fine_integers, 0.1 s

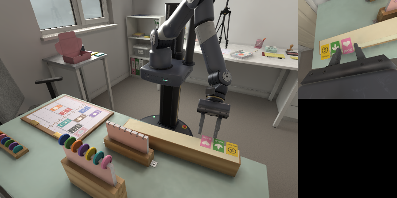R 497 402 872, 74 6 -67, 8 -100 0, 42. Base. Camera 977 420 1293, -74 -41 -53, -48 88 -1
49724,40181,87179,-28383,-1110,-12609,4247,0,0,0

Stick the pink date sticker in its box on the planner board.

49736,40181,86283,-28380,-1114,-12609,4246,-2,11,0
